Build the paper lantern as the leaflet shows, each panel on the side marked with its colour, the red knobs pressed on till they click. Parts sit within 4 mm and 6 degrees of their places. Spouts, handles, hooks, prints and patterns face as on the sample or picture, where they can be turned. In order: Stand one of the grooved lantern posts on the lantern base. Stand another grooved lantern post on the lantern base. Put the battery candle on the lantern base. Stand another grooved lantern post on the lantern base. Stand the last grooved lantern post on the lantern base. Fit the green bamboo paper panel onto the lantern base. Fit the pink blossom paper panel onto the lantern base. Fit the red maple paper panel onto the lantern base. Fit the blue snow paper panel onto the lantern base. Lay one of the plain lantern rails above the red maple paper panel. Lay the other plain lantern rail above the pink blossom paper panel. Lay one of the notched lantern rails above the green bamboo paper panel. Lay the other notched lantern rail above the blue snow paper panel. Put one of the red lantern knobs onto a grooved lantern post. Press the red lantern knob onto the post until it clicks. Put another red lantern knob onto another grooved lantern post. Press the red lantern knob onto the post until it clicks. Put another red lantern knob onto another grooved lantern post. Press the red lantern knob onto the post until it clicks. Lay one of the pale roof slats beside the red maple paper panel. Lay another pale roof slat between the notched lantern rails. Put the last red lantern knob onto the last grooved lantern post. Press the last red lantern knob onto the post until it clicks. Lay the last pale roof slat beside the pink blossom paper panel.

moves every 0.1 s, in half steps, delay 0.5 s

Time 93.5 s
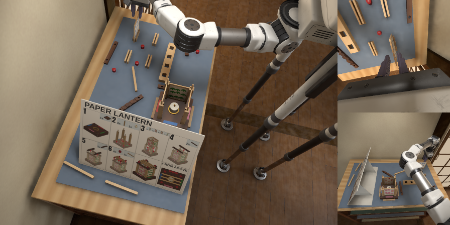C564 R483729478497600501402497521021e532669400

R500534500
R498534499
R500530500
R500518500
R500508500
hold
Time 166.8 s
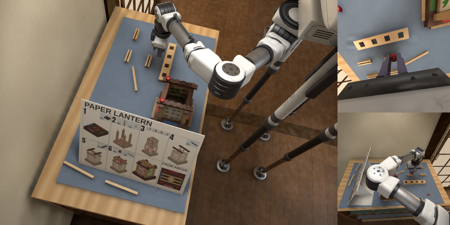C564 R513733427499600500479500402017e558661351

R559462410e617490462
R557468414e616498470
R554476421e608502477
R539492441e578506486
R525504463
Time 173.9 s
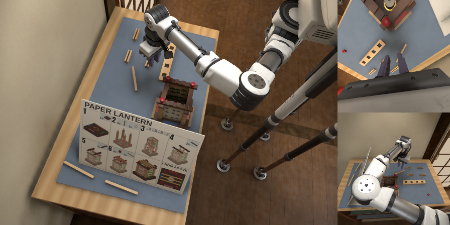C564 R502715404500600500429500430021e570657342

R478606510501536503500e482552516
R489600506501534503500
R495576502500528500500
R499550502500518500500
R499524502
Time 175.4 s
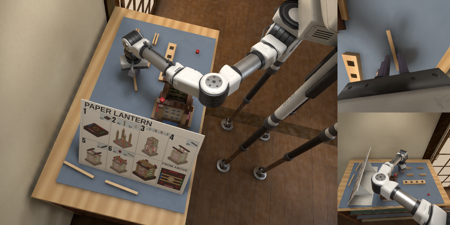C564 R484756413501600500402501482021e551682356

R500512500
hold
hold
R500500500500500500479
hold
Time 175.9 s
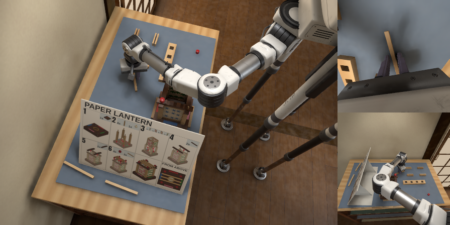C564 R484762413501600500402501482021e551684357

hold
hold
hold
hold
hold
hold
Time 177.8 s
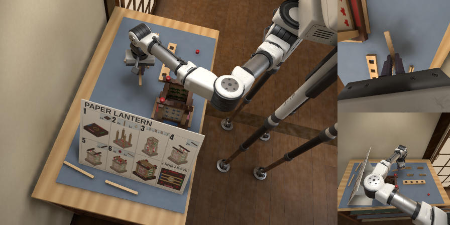C564 R492737404500600500400500495009e561671347

R567448431500516500500e589478467
R565478437500514500500
R554512445501512498500
R533534464501510498500
R513538484
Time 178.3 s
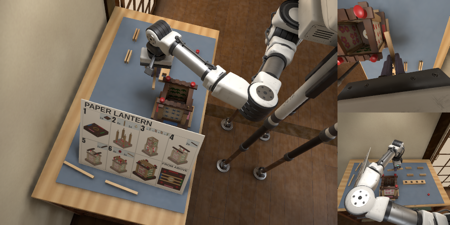C564 R508717389500600500400500508009e580661335

R503524497498504499500
hold
hold
hold
R498506499502498501500
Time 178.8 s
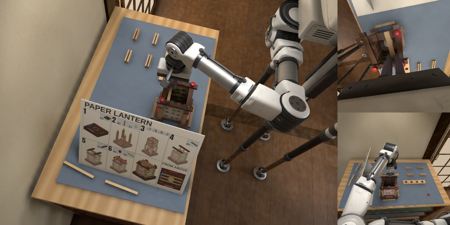C564 R522713375501600501402500520009e598662328

R496510498
R498512499
R498512499e500498500
R500510500
R500508500
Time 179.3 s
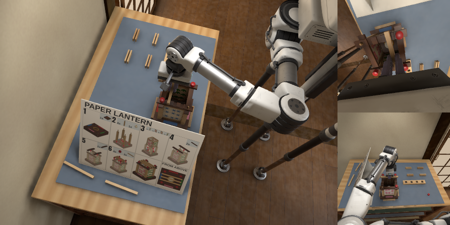C564 R523716374501600500402501522009e599663328

hold
R500502500
hold
hold
R500500500499498502510
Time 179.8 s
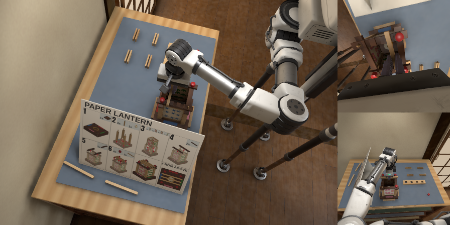C564 R522719374501600501402500521009e599664327

R500500500499498502507
R500500500500500500500
hold
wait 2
R500494500
R500484500
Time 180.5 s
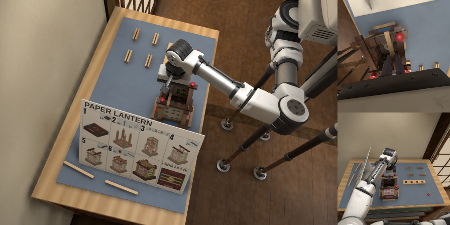C564 R522720374500600501402500520009e599664327

R500464500
R500442500
R500424500e501460507
R500412500e500452511
R500410500e500454511
R500416500e497460512
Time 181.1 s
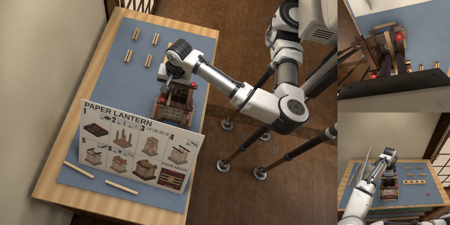C564 R522718374500600501402500520016e599664327

R500432500e498468510
R500452500e497480507
R500472500e498486505
hold
hold
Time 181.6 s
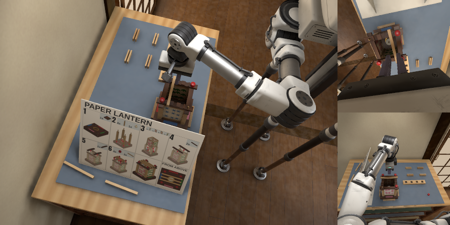C564 R522699374500600501402500520016e599655329

hold
hold
hold
B499503500
B498507500
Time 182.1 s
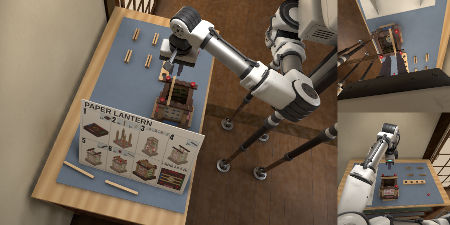C564 R522688374500600501402500521016e599649331

B498513500
B497519500
B496524500
B495528500
B495532500
B495537500
B494540500
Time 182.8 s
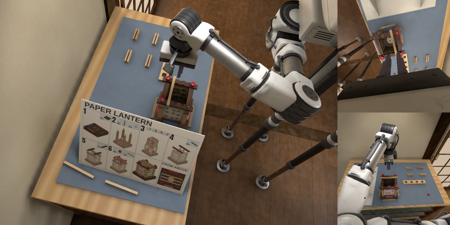C564 R522688372500600501402500521016e599649328

B493542500
B493544499
B493545499
B493546500
B492546500
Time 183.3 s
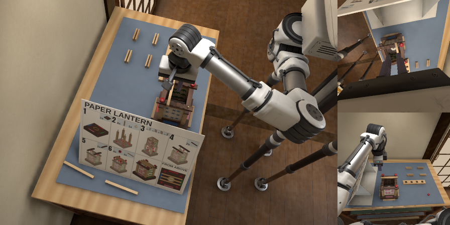C564 R521688357500600501402500521016e598649313

B493545500
B493543500
B494541500
B494538500
B494535500
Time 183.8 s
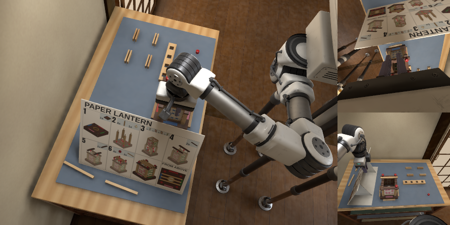C564 R520689334500600501402500521016e596649291

B495530500
B496526500
B497521500
B497516500
B498511500
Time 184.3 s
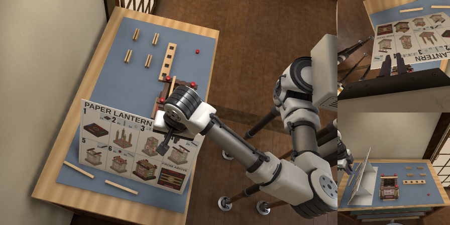C564 R519689312500600501402500521016e595649269

hold
hold
hold
hold
hold
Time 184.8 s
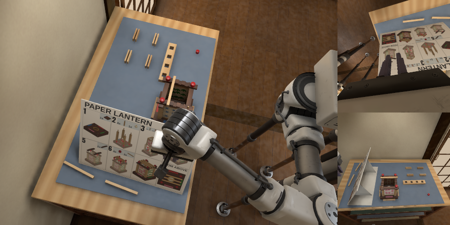C564 R518689300500600501402500521016e594649256

R488510502500494500505
R474522504503486499500
R452538505504476500500
R436552507507468499500e452518510
R424560508507464499500e444524513
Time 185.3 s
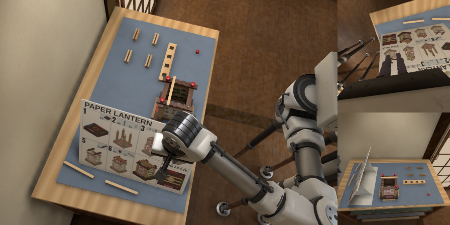C564 R518688299500600501402500521016e594649255

R422562509506462501500e443526515
R422564509507462503500e445530515
R422564508507462503500e449528517
R421564507507460503500
R420562509507460503500
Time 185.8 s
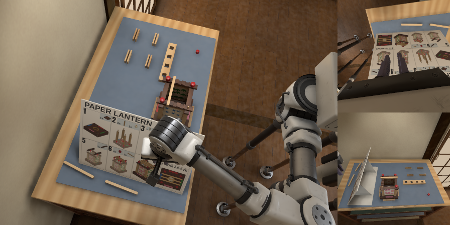C564 R510695299501600504400500506021e588652256

R420562509507460503500
R420564509507462503500e449534528
R418564508507462505500
R418562508504460506500
R419564506504460506500
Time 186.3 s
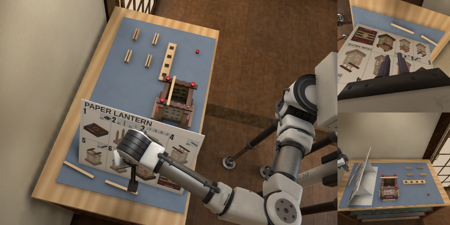C564 R490711301498599510404501472021e573659261

R421564507506460507500
R421566507506462507500e454534541
R421564507506462507500
R423564506504462506500
R428562506504462506500
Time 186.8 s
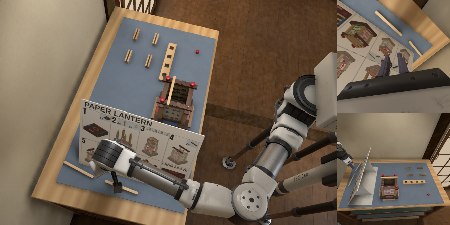C564 R469728303491599514419501442021e560669268

R446552505501470507500
R464536502502480505500
R483518499500490504500
hold
hold
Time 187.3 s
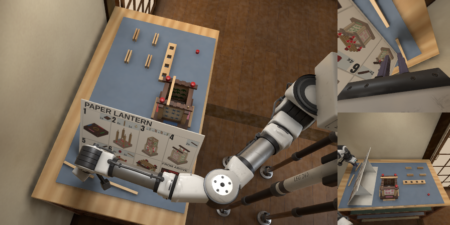C564 R450744305482597514443501418021e548679279

hold
R499510497
R498522495
R498534495
R499538497
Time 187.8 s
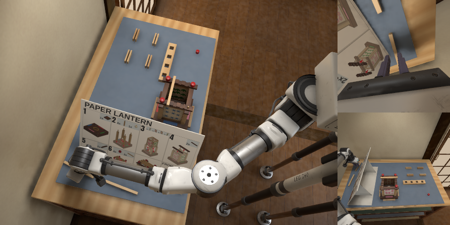C564 R441752305477597512457500410021e543684285

R501538498e498512505
R500532500
R500522500
R500516500
R500508500
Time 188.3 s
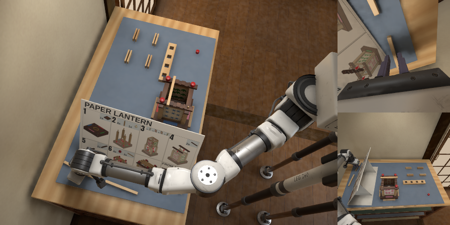C564 R441757304477597511456500410021e543687286

hold
hold
R500510500498500499479
hold
hold
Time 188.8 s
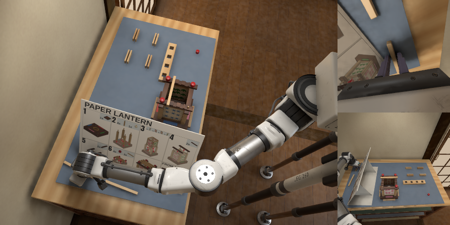C564 R441762304476597512456500410021e543689287

hold
hold
hold
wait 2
R500494496
R500474496
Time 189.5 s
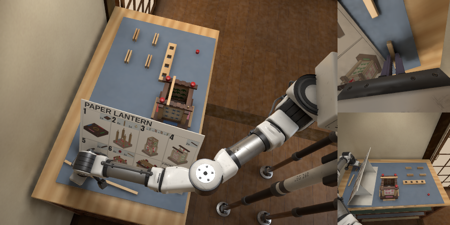C564 R441762305477597511456500410009e542689288

R498438499
R499406502
R502390501e503440488
R505386502
R510386507
R518386514e512438488
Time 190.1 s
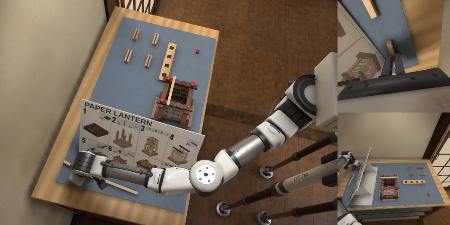C564 R441759304477597511456499410009e543688287

R527388518501504498500e517438486
R535392524501508498500e522440484
R546400535501520498500e526450481
R554408541500530500500e528452480
R565418550501536498500
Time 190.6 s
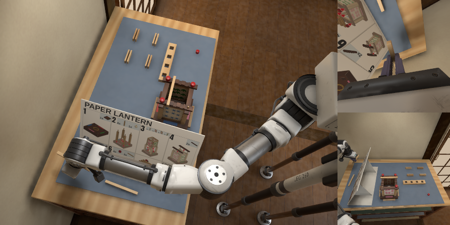C564 R442732305477597511456499410009e544675283

R573426554501536498500
R581438559503536499500
R586448564502536501500e535476474
R591460566501536498500e531478479
R592466569501538498500e527482483
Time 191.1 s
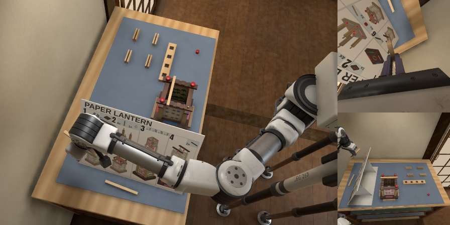C564 R453706313479597514443499418009e550661279

R592476569501538498500e525492483
R594482569501536498500e519496486
R596486570501536498500e516498488
R598492571501538498500e510500491
R596500570503538499500e504504495
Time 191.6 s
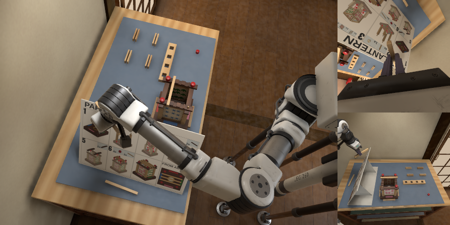C564 R475692329484597520421500439009e559653273

R596510570503536499500e502508496
R594522569503536499500e494516499
R591536566500536500500e488520502
R583556560501536498500e483528504
R570574550501536498500e481536505
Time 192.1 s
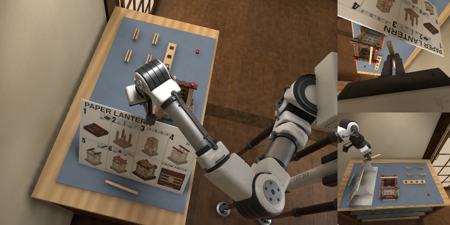C564 R499688347492597524405500468009e563651270

R551586538503536499500
R533590523500532500500
R519574511500524500500
R509552504500516500500e493528501
R502526501
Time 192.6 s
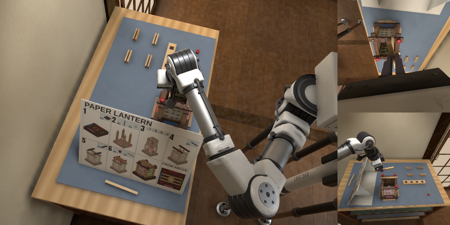C564 R521697363500597525400500499009e562655269

hold
hold
hold
R498504504
R498508505
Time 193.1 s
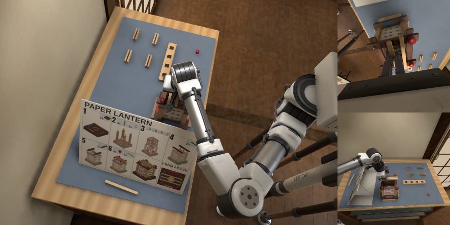C564 R527715368506597525402501521009e558666270

R498510505
R497510503499500502500
R499510502
R500510500
R500510500
R500508500
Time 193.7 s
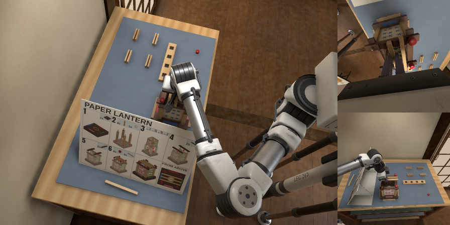C564 R527716368506597525402500521009e557667270

R500504500
R500502500
hold
hold
hold
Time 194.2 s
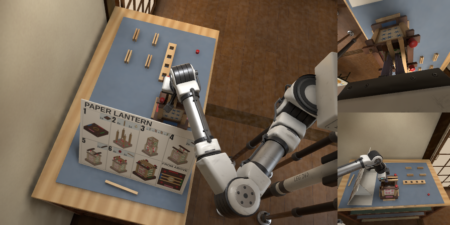C564 R527719369505597525402500521009e557668271

R500500500500500500510
R500500500500500500507
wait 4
R500492500
R500478500500496500500
R505460513498488499500e495464511
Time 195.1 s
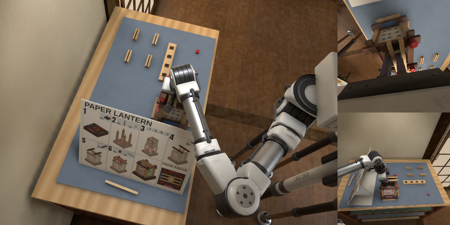C564 R527719369505597525402500521017e557669271

R513448536496480500500
R522456564494472499514
R531478588494466499500e449442572
R537502601494464499500e441444590
R538518604494464499500e442446603
R537526601494464499500
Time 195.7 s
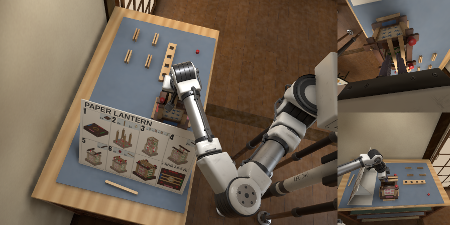C564 R527715369504597525401500517016e557666271

R536532598494464499500e441492614
R536534598494464499500e441516620
R537540599493464497500e450514624
R536542597493464497500e466500629
R536542597495464498500e477500627
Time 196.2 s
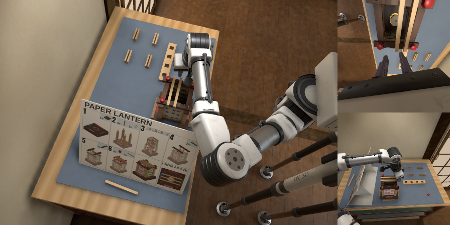C564 R534711391498598519401500489030e544651290

R535544594495464498500e484508626
R536548592495464496500e491520625
R536552592495464496500e498524619
R537556590495464496500e506528616
R534560587495464496500
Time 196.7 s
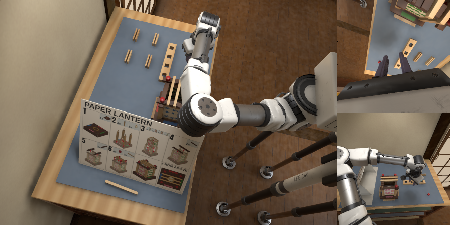C564 R543720416495599511409500459030e532650322

R533566584496464494500
R529574574496466494500
R524580561498466495500e518550573
R517574540499472497500
R510556522499480497500
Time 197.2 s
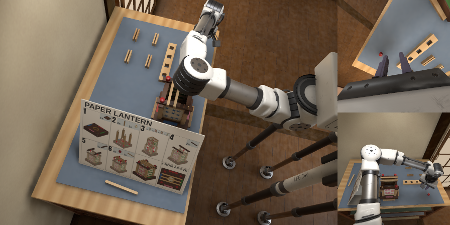C564 R552733440495600504426500432030e530655353

R503534508499488497500
hold
R500502500
hold
hold
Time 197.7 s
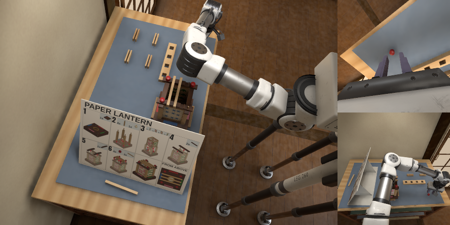C564 R559751457499600500449500414030e534667375

R495506502
R491514505
R491520505
R497522503
R499522502502500501500
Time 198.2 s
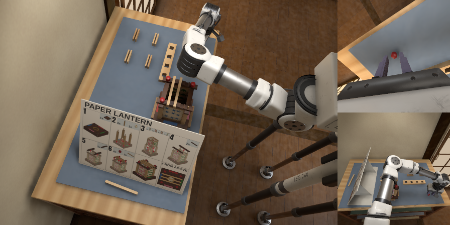C564 R560756458500600499454500411030e535671376

R500520500
R498516499e501502503
R500512500
hold
hold
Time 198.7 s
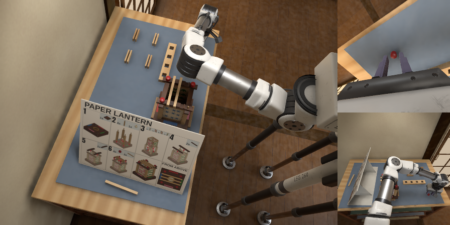C564 R558759459500600499454500411030e535673377

R500500500500500500470
hold
hold
hold
hold
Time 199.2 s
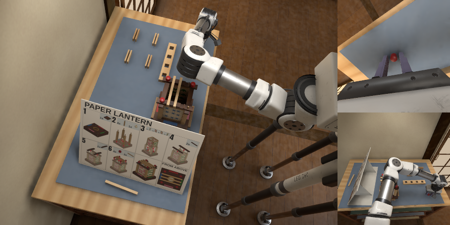C564 R558763459500600500454500411030e535674377

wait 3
R499484497
R499464493
R494436478500496500500
R490418458500494500500e486442452
R486412437498494499500
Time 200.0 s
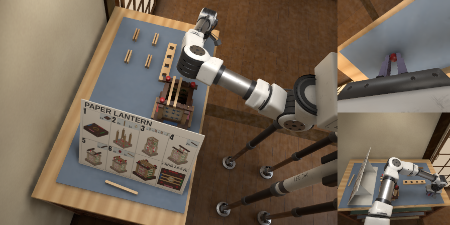C564 R558763459500600500454500411017e535674377

R482416420498494499500
R480424411498492499500
R479430403500492500500e489446399
R478436401498492499500e495450395
R477440398498494499500e502452390
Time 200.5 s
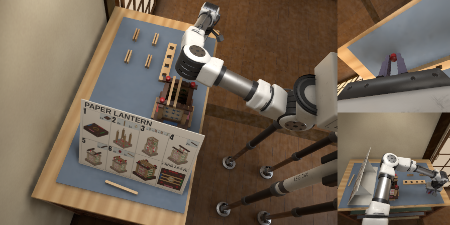C564 R557749453500600501456500410017e533667372

R478446396498494499500e503480383
R478446396500492500500e505500378
R477448394498492499500e513500379
R477450394498492499500e526486380
R475452393498494499500e538480383
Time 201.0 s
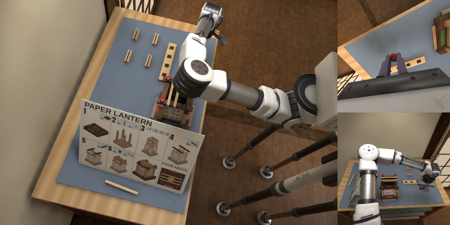C564 R552731430500600500462500407017e530653348

R475456391500492500500e548486381
R476458389500492500500e556492382
R476462389498492499500e560498387
R474468388498494499500e567504392
R474478388498494499500e572514396
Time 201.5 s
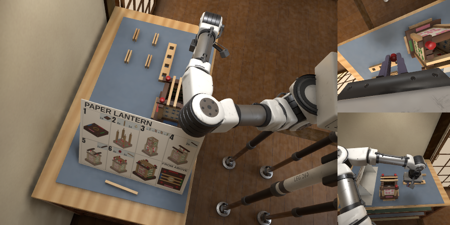C564 R546717403500600500468500405017e533649318

R477498394500494500500e573522408
R480520406500492500500e566526424
R486534437
R493536471498496499500
R499526493
